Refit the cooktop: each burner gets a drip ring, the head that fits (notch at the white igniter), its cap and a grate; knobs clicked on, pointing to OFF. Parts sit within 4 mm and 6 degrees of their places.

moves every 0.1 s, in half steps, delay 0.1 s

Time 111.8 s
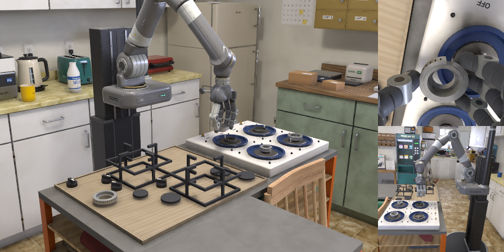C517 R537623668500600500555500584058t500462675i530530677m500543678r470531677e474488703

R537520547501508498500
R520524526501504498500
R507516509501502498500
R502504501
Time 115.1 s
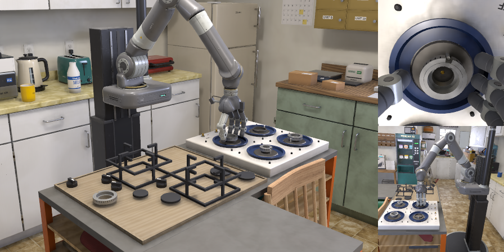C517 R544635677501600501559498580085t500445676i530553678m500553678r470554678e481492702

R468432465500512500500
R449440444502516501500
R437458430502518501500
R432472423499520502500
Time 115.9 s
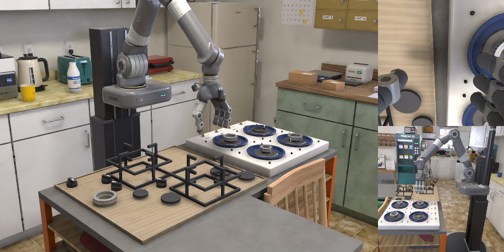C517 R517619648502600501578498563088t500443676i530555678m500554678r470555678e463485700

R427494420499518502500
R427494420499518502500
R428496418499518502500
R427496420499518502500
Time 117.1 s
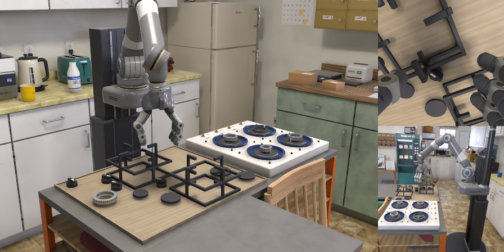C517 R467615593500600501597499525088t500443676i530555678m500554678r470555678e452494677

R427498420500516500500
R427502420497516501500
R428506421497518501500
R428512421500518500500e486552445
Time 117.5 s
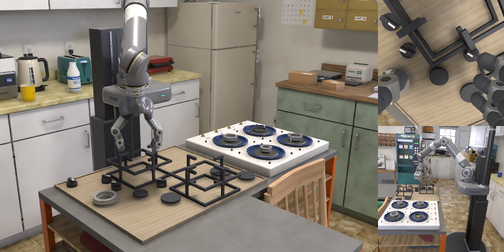C517 R452616577500600500599500514088t500443676i530555678m500554678r470555678e447503665

R428520421500518500500e482560443
R432534423497518501500
R437546430497518501500
R447562443497518501500
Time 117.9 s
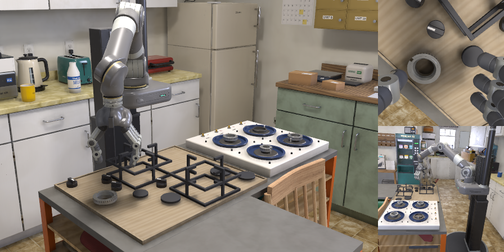C517 R436624559500600501600500498088t500443676i530555678m500554678r470555678e442518652

R463574457497516501500
R479566476497510501500
R493546491497504501500
R500522500497502501500
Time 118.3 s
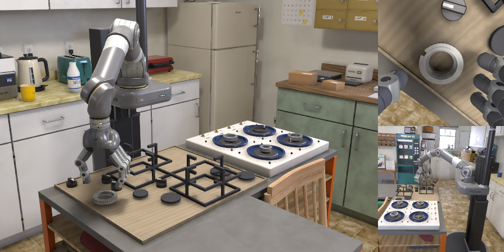C517 R431637554500600501600500491088t500443676i530555678m500554678r470555678e439530645

R502506501
hold
hold
R500512500
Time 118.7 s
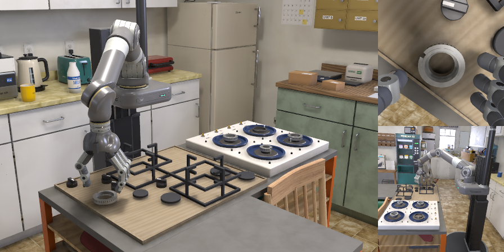C517 R432637554500600500600500491088t500443676i530555678m500554678r470555678e439530645

R500528500
R500540500
R500544500
R500538500
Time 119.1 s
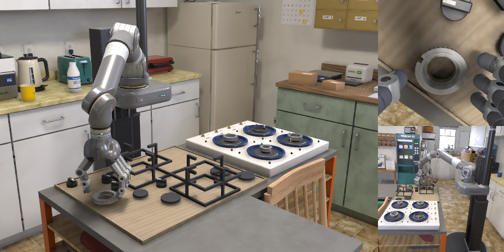C517 R432645554500600500600500491088t500443676i530555678m500554678r470555678e439534643

R500526500
R500512500
hold
hold
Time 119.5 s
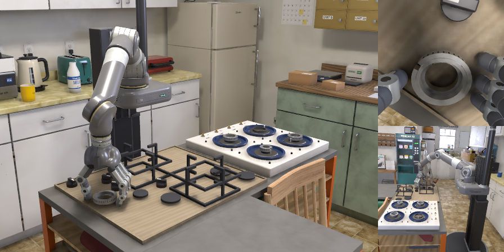C517 R432648554500600500600500491088t500443676i530555678m500554678r470555678e439536643

Rt500504500i500496500m500496500r500496500
Rt500512500i500488500m500488500r500488500
Rt500512500i500488500r500488500
Rt500512500i500488500m500488500r500488500
Rt500499500i500488500m500502500r500488500
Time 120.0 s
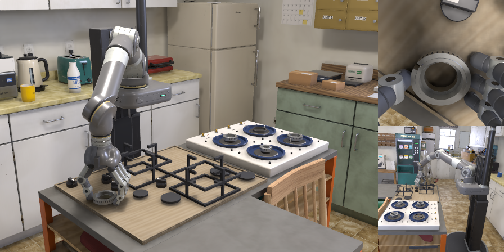C517 R432648554500600500600500491074t500451676i530543678m500548679r470543678e439535643

Rt500506499i500499499m500496499r500499499
Rt500514498i500499499m500491499r500498499
Rt500522496i500496498m500487498r500496498
Rt500519497i500494499r500495499
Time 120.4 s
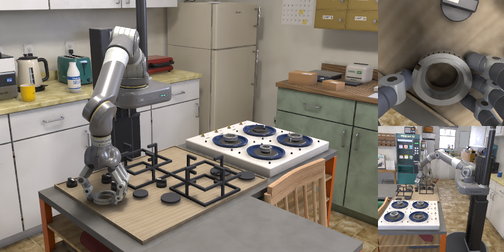C517 R432648554500600500600500491073t500453676i530540678m500549678r470539677e439535643

Rt500520496i500490499m500482498r500492499
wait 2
R500490500
R500478500
R502454501500504500500
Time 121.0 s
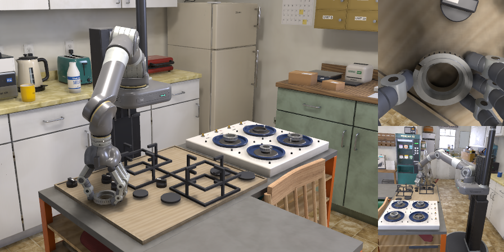C517 R432647554500600500600500491072t500454676i530539678m500549678r470538677e439534643

R504434505500508500500
R513414517500512500500
R525408529500516500500
R541414545502520501500
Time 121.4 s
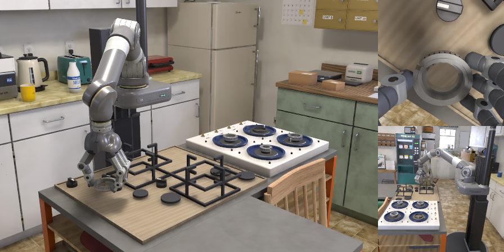C517 R434632556500600499599500484072t500454676i530539678m500549678r470538677e442522649

R556428559502522501500
R564444568502524501500e546432560
R569458576503526499500e546440560
R573474578503524499500
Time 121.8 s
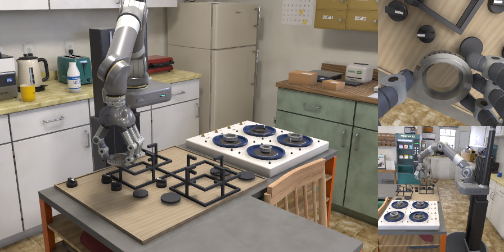C517 R446617570500600499594500467072t500454676i530539678m500549678r470538677e451507662

R573484578502524501500
R576492580502522501500
R575496581503522499500
R575500581503522499500
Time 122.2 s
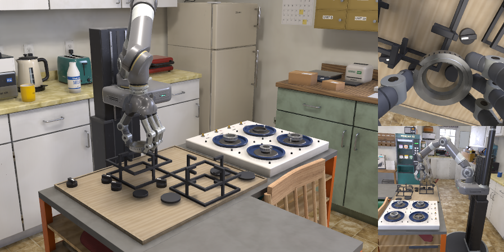C517 R464614589500600500586500449072t500454676i530539678m500549678r470538677e458497675

R573502580500522500500
R573502580500522500500
R573502580503522499500
R574504579503522499500
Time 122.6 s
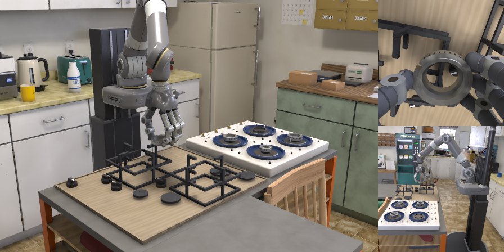C517 R479615605500600499577500436072t500454676i530539678m500549678r470538677e464491687

R574504579502522501500
R575502581500522500500
R575502581501522498500e524488549
R572502579501522498500
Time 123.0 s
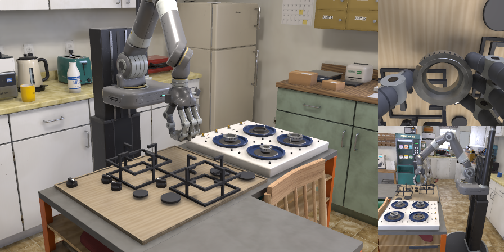C517 R496616622500600500565500424072t500454676i530539678m500549678r470538677e469487698

R574504579502522501500
R574504579502522501500
R575504581501522498500
R573504580501520498500
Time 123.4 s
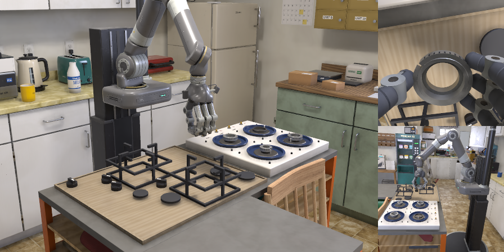C517 R512617640500600500550500414072t500454676i530539678m500549678r470538677e473486708

R573502580500522500500
R573504580500522500500
R573504580501522498500
R574502579501522498500
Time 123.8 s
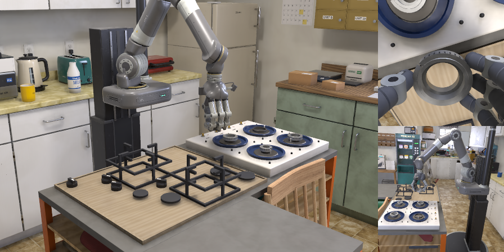C517 R528618658500600500535500406072t500454676i530539678m500549678r470538677e478486716

R574502579500522500500
R573504580500522500500
R573504580501522498500
R573504580501522498500
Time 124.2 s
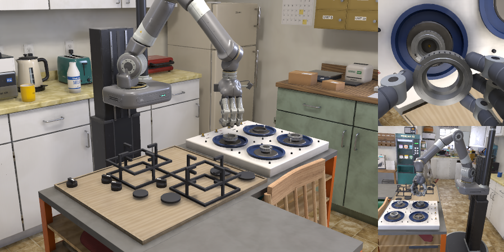C517 R545619675500600500518500402072t500454676i530539678m500549678r470538677e484489724

R573504580501522498500e536520545
R573506580500522500500e538524546
R573506580500522500500
R573510578501522498500
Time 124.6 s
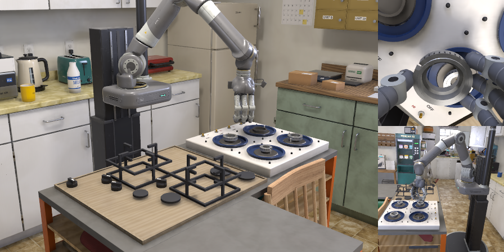C517 R561620693500600500501500400072t500454676i530539678m500549678r470538677e493494734

R573514578501522498500
R570520574501522498500
R563524567501520498500
R542526546501516498500
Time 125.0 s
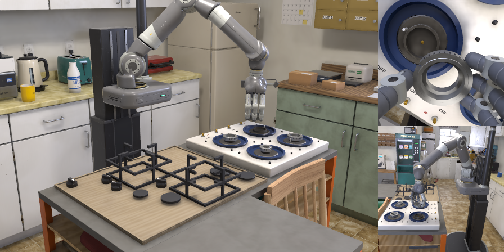C517 R577624710500600500484500401072t500454676i530539678m500549678r470538677e501502742

R523526528501510498500
R508516510
hold
hold
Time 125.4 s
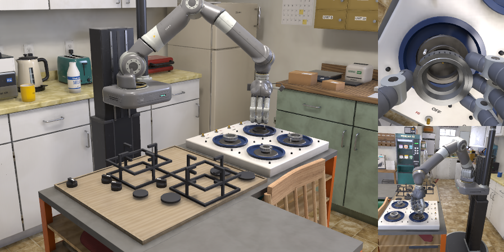C517 R582628715500600501477501403072t500454676i530539678m500549678r470538677e504505743

R500498500500500500500
hold
R500508500
R499522497
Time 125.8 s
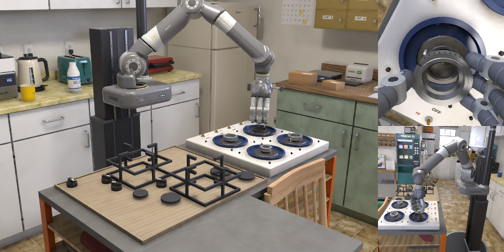C517 R582628715500600500477500403072t500454676i530539678m500549678r470538677e504506743

R501534498
R500534500
R498526499
R499512497498502499500
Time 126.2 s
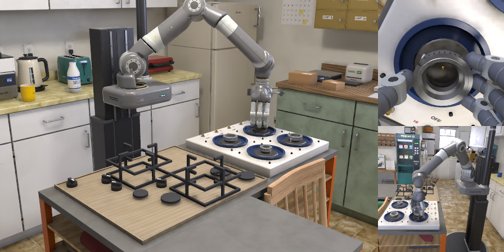C517 R582635715500600501477500403072t500454676i530539678m500549678r470538677e507509743

R500506500
R499506502500500500500
R500508500
R499510497
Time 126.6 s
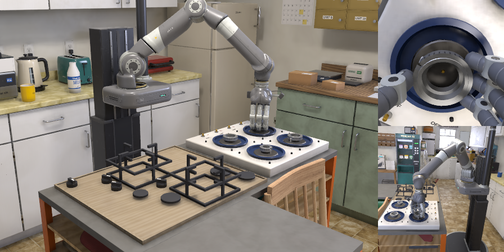C517 R582637715500600500477500403072t500454676i530539678m500549678r470538677e508510743

R498508499
hold
R500500500
hold
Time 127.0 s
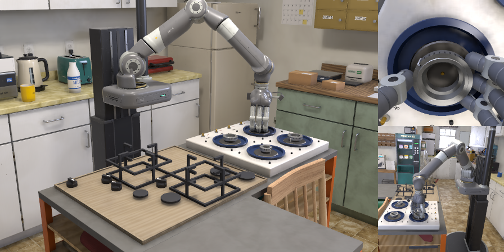C517 R582639715500600500477500403072t500454676i530539678m500549678r470538677e508510743

hold
R500502500t500510499i500496499m500491499r500496499
Rt500501500i500499500m500499500r500499500
R500502500t500499500i500502500m500501500r500502500
Rt500498500i500503500m500503500r500503500
Rt500497500i500504500m500504500r500504500
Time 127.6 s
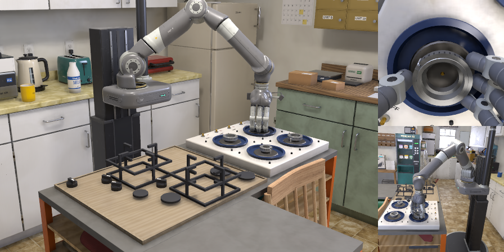C517 R582639715500600500477500403076t500451676i530541678m500551678r470540677e509510743

Rt500492500i500512500m500508500r500513500
Rt500490500i500513500m500508500r500514500
Rt500494500m500503500
Rm500498500
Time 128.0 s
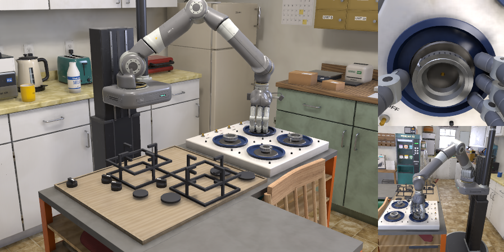C517 R582639715500600500477500403092t500443676i530554678m500558678r470554677e509510743

R500496500t500505500i500495500r500495501
R500482500m500489500
R499464495500498500500t500505500i500495500
R491452469500490500500t500505500i500496500m500495500r500496500
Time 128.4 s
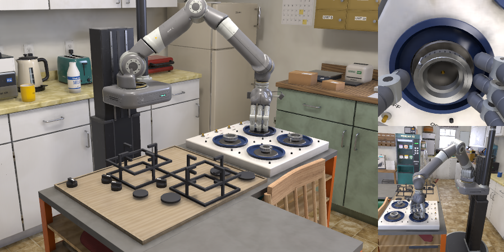C517 R582635714500600500478500403079t500447676i530549678m500549678r470549678e507508743

R483452439500484500500t500501500i500499500m500500499r500499500
R476464411500478500500t500506500i500497500m500498500r500497500
R474480399500476500500t500502500i500499500r500499500
R473492396500478500500t500505500i500497500m500497500r500497500
